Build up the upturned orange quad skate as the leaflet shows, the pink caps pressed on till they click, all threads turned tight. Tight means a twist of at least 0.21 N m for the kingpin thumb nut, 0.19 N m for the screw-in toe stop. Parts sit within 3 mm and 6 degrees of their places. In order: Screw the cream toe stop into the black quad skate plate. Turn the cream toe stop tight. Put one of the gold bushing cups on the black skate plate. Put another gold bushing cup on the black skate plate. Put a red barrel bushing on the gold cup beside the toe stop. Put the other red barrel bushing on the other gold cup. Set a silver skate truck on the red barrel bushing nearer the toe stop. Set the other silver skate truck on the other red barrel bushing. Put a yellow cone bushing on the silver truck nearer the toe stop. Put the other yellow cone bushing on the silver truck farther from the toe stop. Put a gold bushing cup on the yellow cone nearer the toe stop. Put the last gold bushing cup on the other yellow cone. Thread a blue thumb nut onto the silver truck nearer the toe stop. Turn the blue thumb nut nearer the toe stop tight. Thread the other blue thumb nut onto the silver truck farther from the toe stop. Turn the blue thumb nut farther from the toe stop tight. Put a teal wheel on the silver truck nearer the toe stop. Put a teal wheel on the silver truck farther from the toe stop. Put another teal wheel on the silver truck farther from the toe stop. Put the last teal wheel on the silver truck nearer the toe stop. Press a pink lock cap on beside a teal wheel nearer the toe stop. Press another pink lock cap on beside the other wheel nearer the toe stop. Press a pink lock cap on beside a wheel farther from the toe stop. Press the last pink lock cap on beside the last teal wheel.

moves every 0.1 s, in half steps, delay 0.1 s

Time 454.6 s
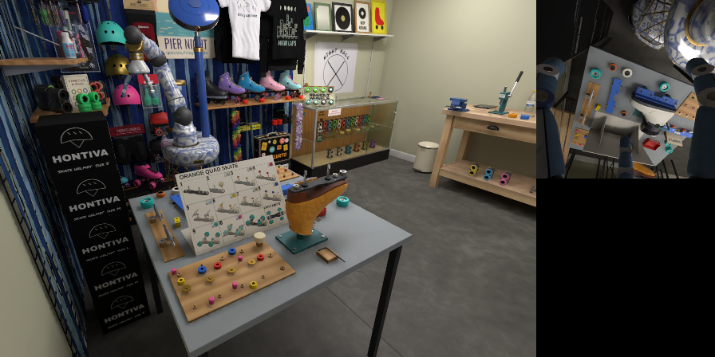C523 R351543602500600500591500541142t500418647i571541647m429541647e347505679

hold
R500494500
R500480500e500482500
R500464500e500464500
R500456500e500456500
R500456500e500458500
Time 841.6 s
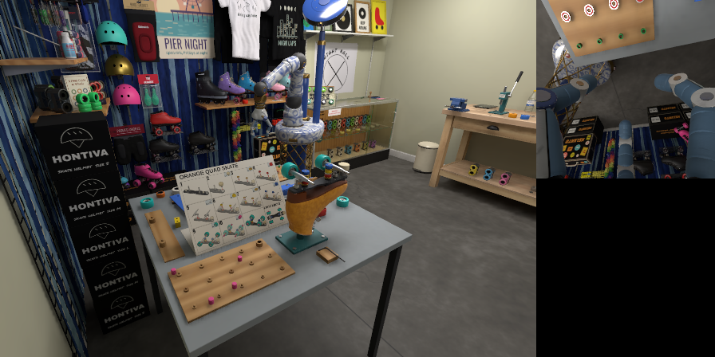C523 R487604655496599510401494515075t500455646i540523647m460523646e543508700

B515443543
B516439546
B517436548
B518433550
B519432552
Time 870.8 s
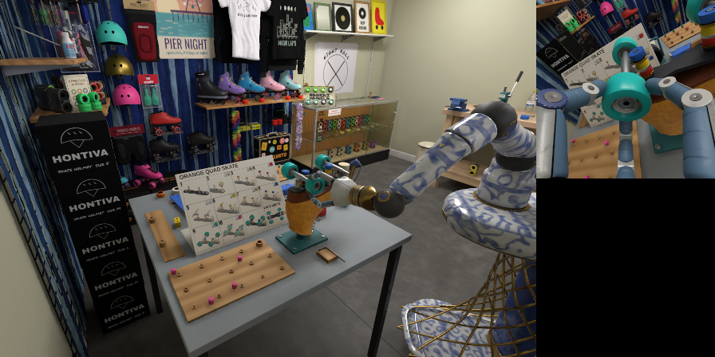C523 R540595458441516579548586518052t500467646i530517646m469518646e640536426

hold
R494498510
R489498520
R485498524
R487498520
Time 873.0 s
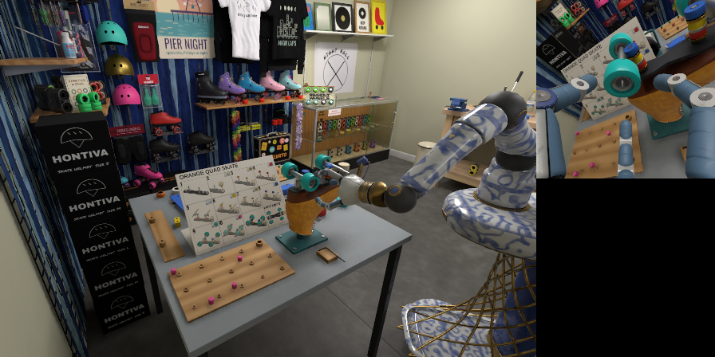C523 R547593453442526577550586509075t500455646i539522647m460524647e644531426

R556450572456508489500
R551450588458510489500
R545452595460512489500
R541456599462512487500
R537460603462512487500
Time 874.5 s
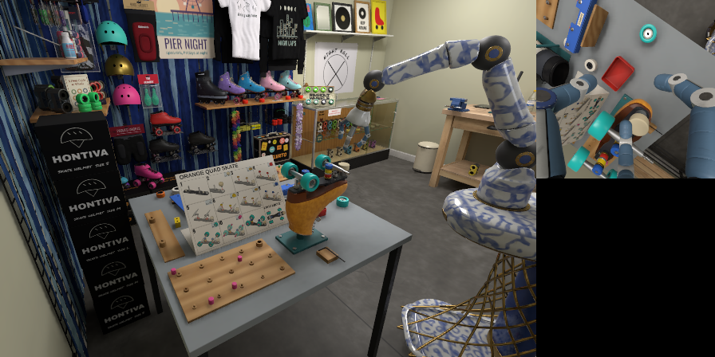C523 R584582531484596522552528419076t500454646i539523647m460524647e667498482

R520604575480514487500e444554560
R516616556484512489500e448558558
R513620544486510490500e452560554
R509624532490506492500
R507628522492506494500
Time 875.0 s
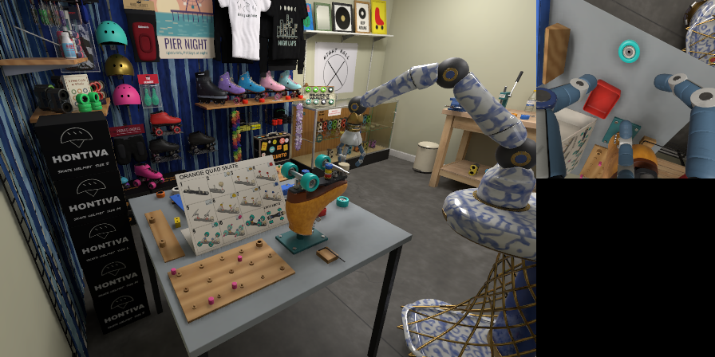C523 R590612547497600505544506410076t500454646i540523647m460523647e652513499

R504626514494506496500
R502616510496504496500
R502592506
R500566500
R500532498
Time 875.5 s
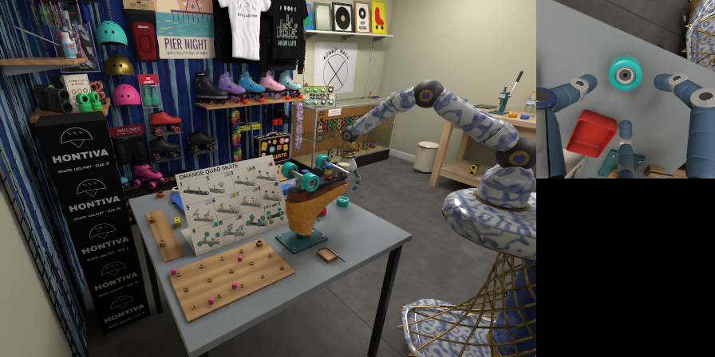C523 R591642550501600500541500409076t500454646i540523647m460523647e643531509

hold
hold
R500498500
hold
hold
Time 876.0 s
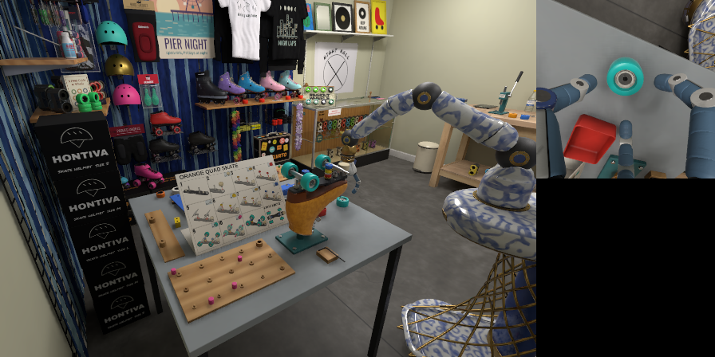C523 R591645550500600500541500409076t500454646i540523647m460523647e642533510

hold
hold
hold
hold
R504526506
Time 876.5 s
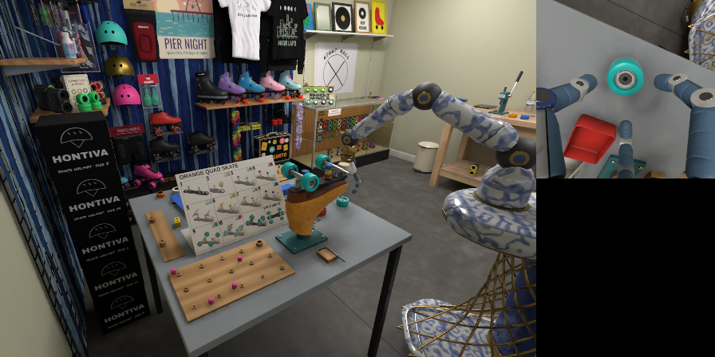C523 R591645550500600500541500409076t500454646i540523647m460523647e642533510

R506550510
R504556506
R502546502
R500532500
R500520500
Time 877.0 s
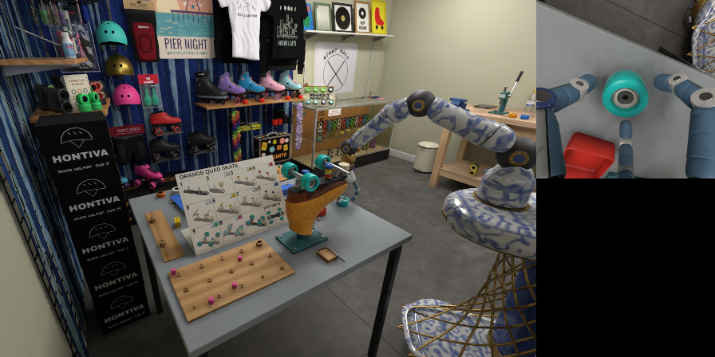C523 R592656551500600500541500409076t500454646i540523647m460523647e640539513

R500510500
hold
hold
hold
Rt500505501i496497500m504497500
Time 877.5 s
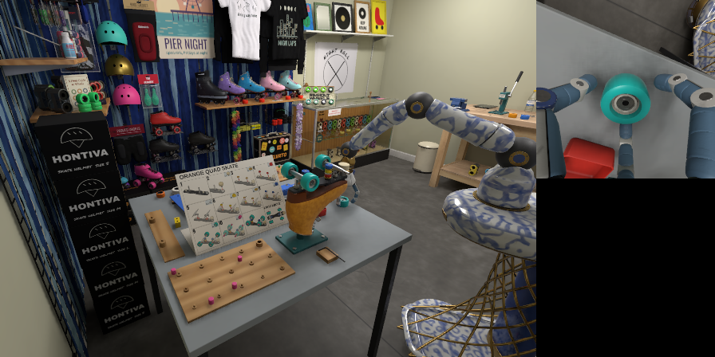C523 R592658551500600500541500409076t500454646i540523647m460523647e639541514

hold
Rt500505500i496498500m504497500
Rt500506500i495498500m505497500
Rt500506500i495498500m505497500
Rt500505500i495497500m505497500
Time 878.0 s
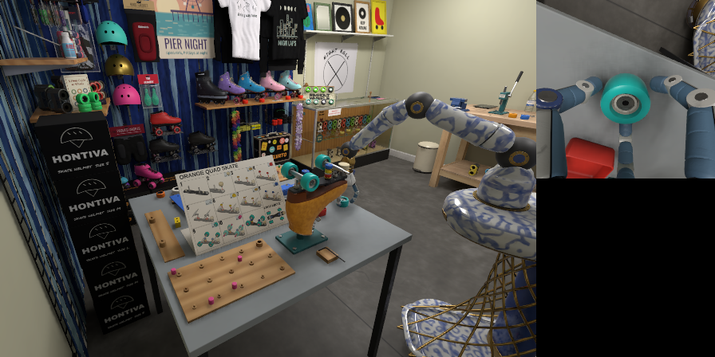C523 R592658551500600500541500409062t500462647i534520647m465520647e639541514

Rt500506500i495497500m505497500
Rt500506500i495497500m505497500
Rt500501500i498499500m501500500
Rt500506498i493496498m508495498
Rt500511496i487492495m514491495
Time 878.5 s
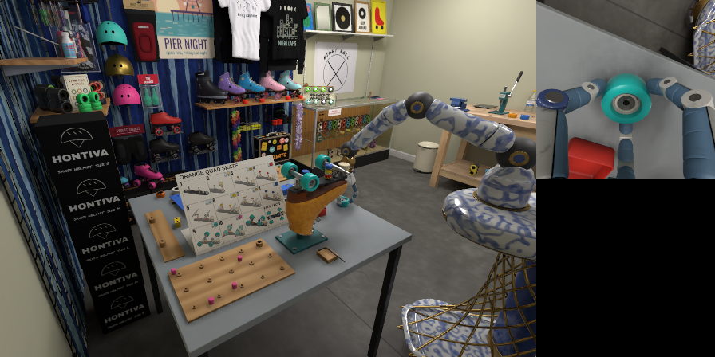C523 R592658551500600500541500409055t500466647i530518647m468519648e639541514

Rt500515495i482489493m519488493
R500488500m518489493e500492492
R500472500e504480490
R500446498502496502500e512460486
R502418496504492504500
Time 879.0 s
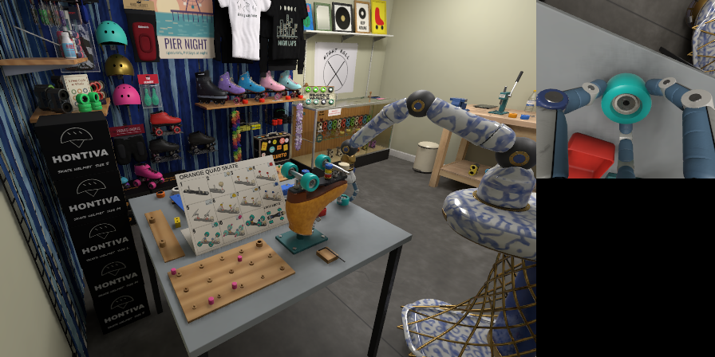C523 R592654551500600501542501409052t500467647i529517647m470518647e639540512

R504396486508486504500
R505382476512478506500
R507380464516472507500
R508380452520468509500
R510388438526464509500
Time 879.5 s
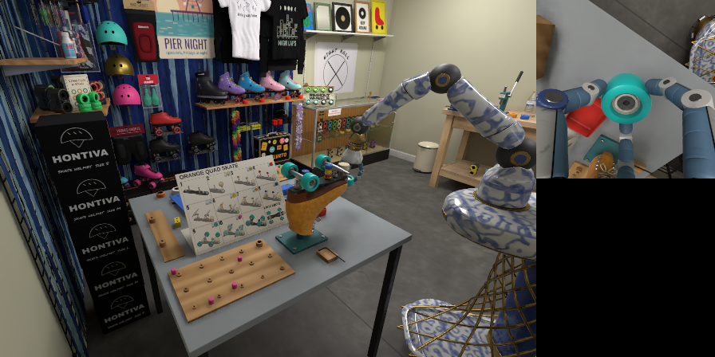C523 R593625545493599512558514419052t500467647i529517647m470518647e649517502

R514398426530460507500
R513410418532456505500
R513422412536454503500
R511436410540454503500
R511450408544454501500
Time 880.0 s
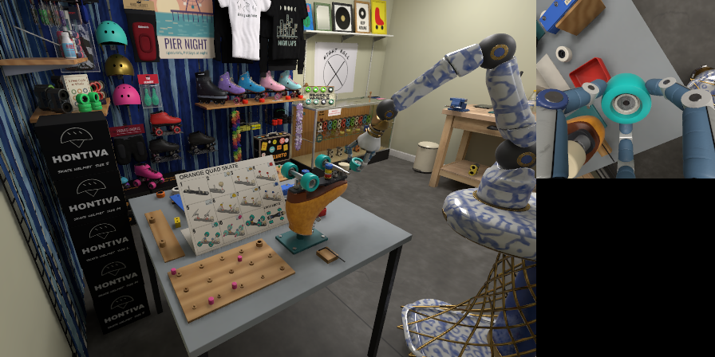C523 R595600524478591536582537456052t500467647i529517647m470518647e668497479

R511462408546456497500
R509472406550456492500
R507480406554456490500
R505486404558456488500
R503494404562458486500
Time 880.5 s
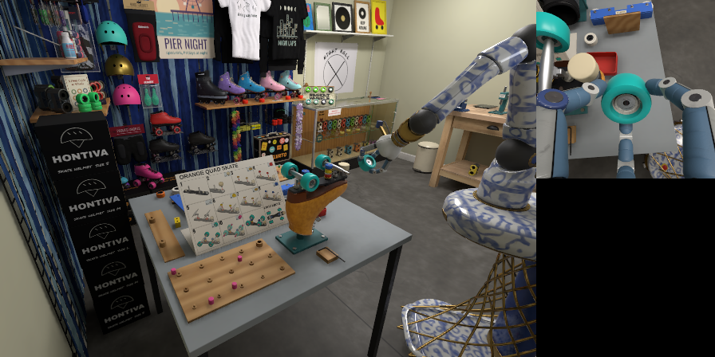C523 R596591499462570561591539512052t500467647i529517647m470518647e680492464

R501504408566462484500e458526425
R497514412571466480500
R493522416575470476500
R484530430579476471500
R474536451583482469500
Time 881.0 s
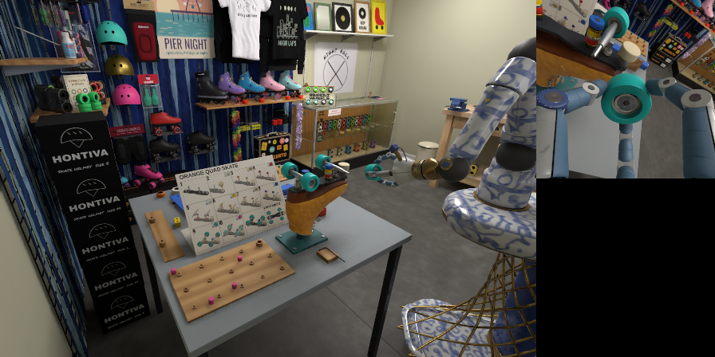C523 R594593476450533580584495555052t500467647i529517647m470518647e667500444

R469536477575486472500
R464526509557492478500
R471512525536498487500
hold
R498500504
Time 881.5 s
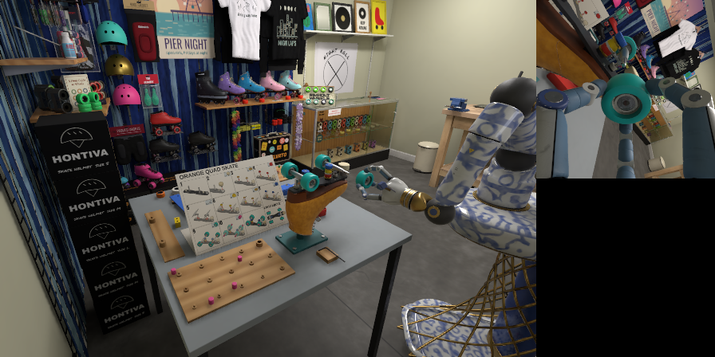C523 R586598474447500585573450546052t500467647i529517647m470518647e650523426

hold
Rm517488493
R500500502500498500500
hold
hold
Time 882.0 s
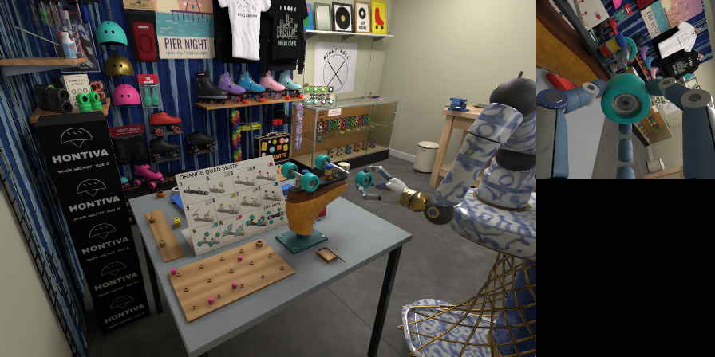C523 R586598475446500584573450547052t500467647i529517647m470517647e650523426

hold
hold
R502498500
hold
hold
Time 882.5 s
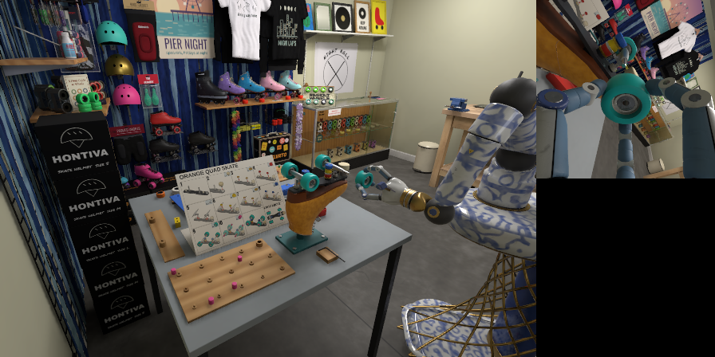C523 R586598475446500584573450547052t500467647i529517647m470517647e650523426

R484494497500502500500
R468488495
R464486495500502500500
R466484495500502500500
R474490503
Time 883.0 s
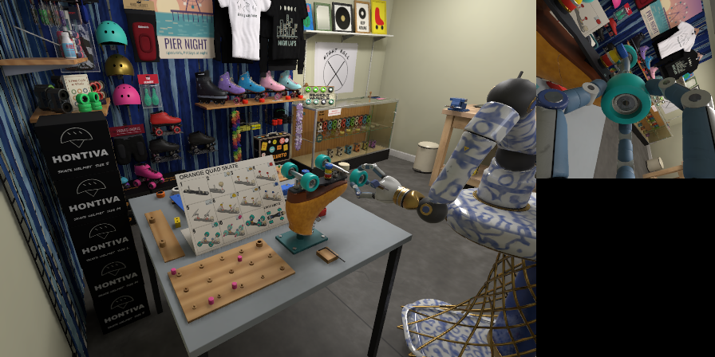C523 R580596474448500585574450545052t500467647i529517647m470517647e649523427

R482496515m517490493
R491498518
R494500514
R496502510
R498502510
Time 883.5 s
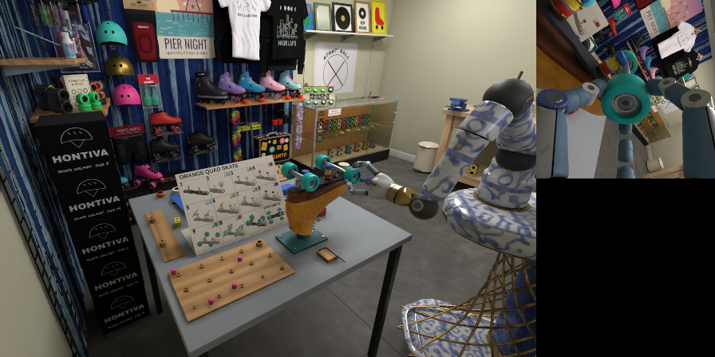C523 R576595477448500585574450545052t500467647i529517647m470517646e647524429

R498500510
R498500508
R498500506
R496500504
hold
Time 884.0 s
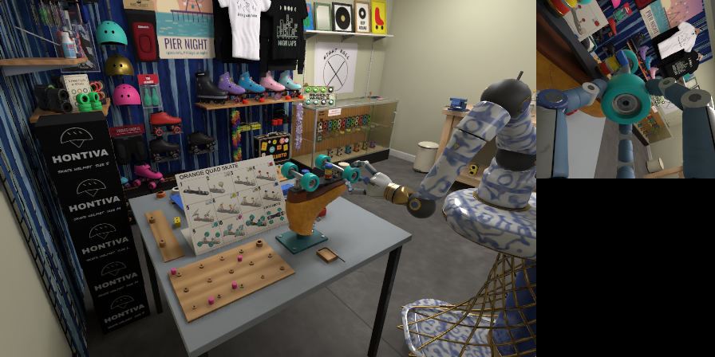C523 R576596479448500585574450545052t500467647i529517647m470517646e647524429

hold
hold
hold
R492498512
R487498522
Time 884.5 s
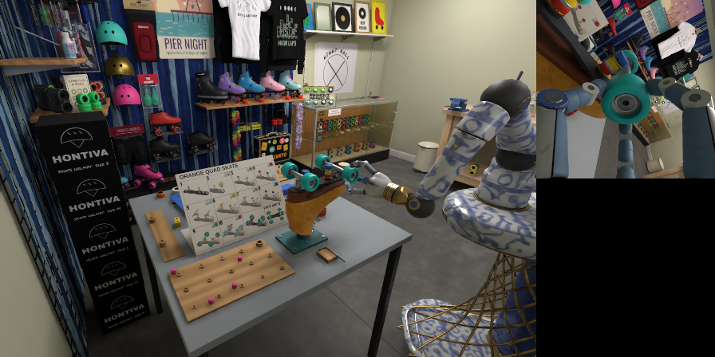C523 R575596479448500585574450545052t500467647i529517647m470517646e647524429

R485500524
R489498518
R492498512
R494500508
hold
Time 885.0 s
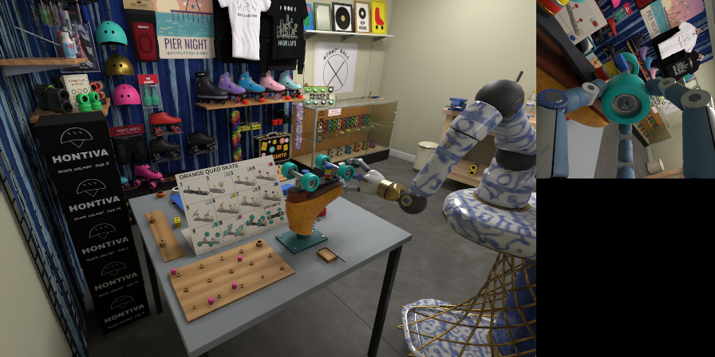C523 R572595485448500585574450545052t500467647i529517646m470517646e645524432

R500498502
hold
hold
R500500500
hold
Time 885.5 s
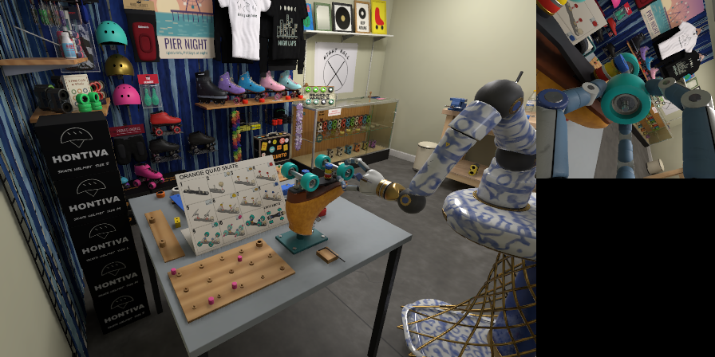C523 R572595485448500585574450545052t500467647i529517646m469517646e645524432

hold
Ri484489493m517491494
hold
hold
Rt500508497i491494497m510494497
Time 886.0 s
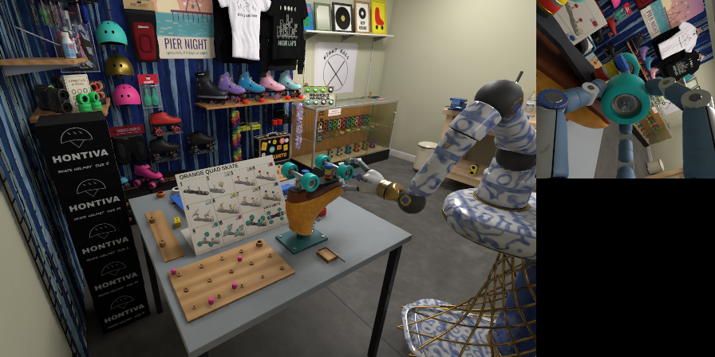C523 R572595485448500585574450545052t500467647i529517646m470518646e645525432

R502500498t500501500i499500500m501499500
Rt500499500i500501500m499500500
Rt500499500i501501500m499501500
Rt500498500i502501500m499501500
R502498498t500498500i502501500m498501500
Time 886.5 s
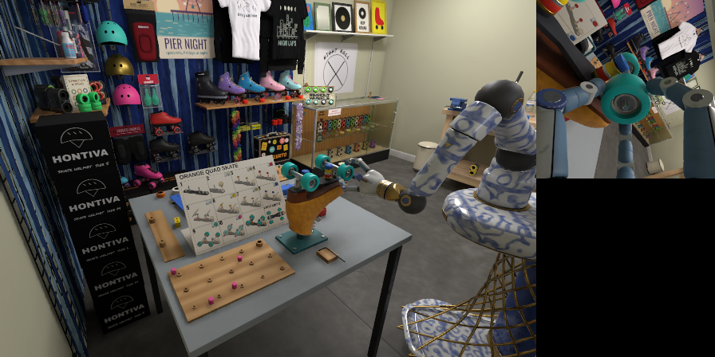C523 R572596485448500585574450545056t500465647i531518647m468518647e645525432

R510498486t500492500i506503500m494504500
R519500471
R525500463m496502500
R525500465t500499500m499500500
R515500480
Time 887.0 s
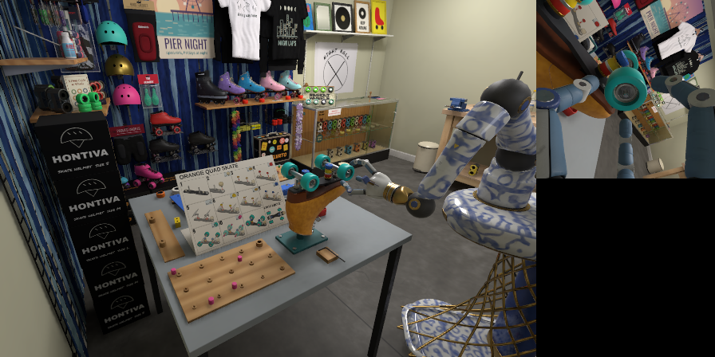C523 R576596478447500585573450546070t500457647i536521647m462522647e647524429

hold
hold
hold
R500498500
hold
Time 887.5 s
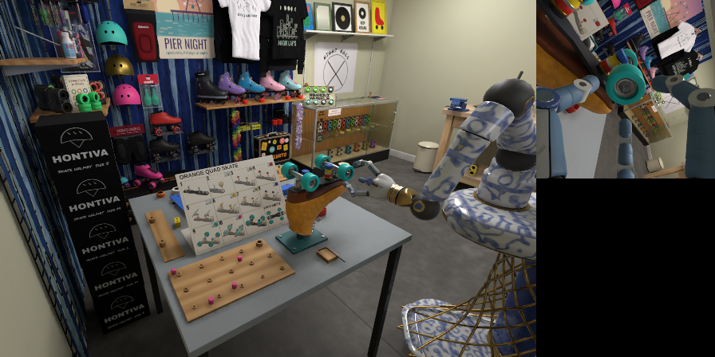C523 R577596477448500585574450545070t500457647i537521647m462521647e648524428

hold
R500500500
hold
hold
hold
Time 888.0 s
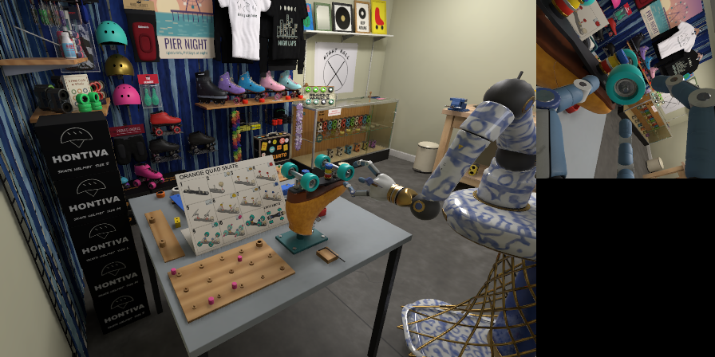C523 R577595477448500585574450545070t500457647i537521647m462521647e648524428

hold
hold
hold
hold
hold
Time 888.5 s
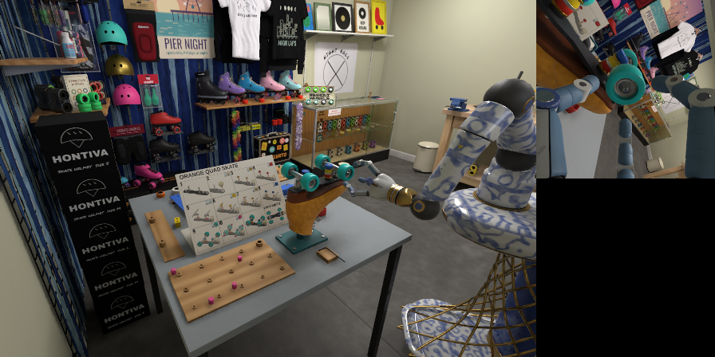C523 R577595477448500585574450545070t500457647i537521647m462521647e648524428

R507500484494500498500t500505500i496498500m504498500
R517502465486500494500t500511500i491495500m509495500
R524508441476500489500t500513500i490494500m511494500
R525516419463502481500t500513500i490494500m511494500
R523526401449504476500t500511500i490494500m511494500
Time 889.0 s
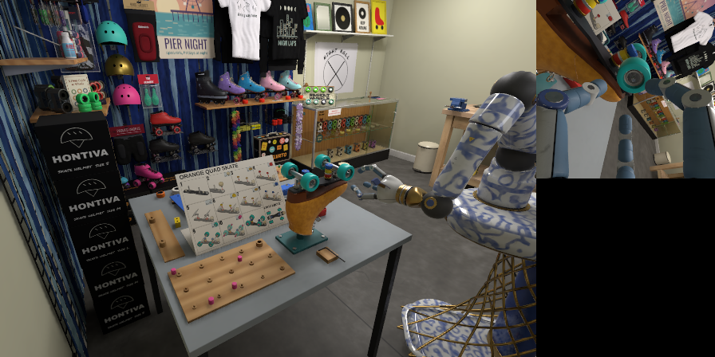C523 R581597467448515584571452552049t500469647i528516647m471517647e651519429

R521534391441504472500t500506500i496497500m505497500
R516538389437504470500t500504500i496497500m505497500
R512542390433506468500t500503499i497498499m503498499
R511544394433508466500t500507497i492496497m508495497
R509544402435508466500t500501500i499500500m502499500
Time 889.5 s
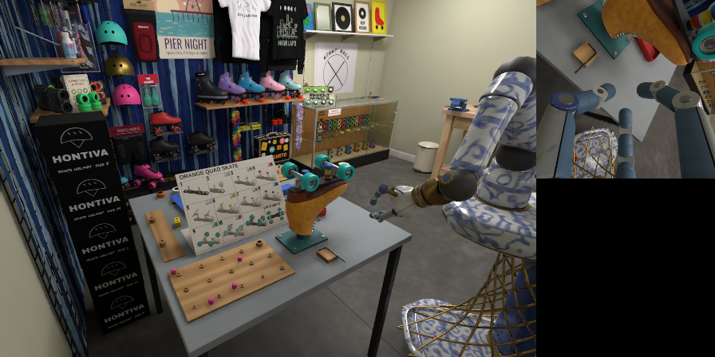C523 R585609437462569562564471571029t500479647i520511646m480511646e655511436

R507540414443508468500t500498501i500500501
R506536426451506472500
R506536432453506473500e444528558
R506534438453508473500e429542582
R502530448455508473500e429554586
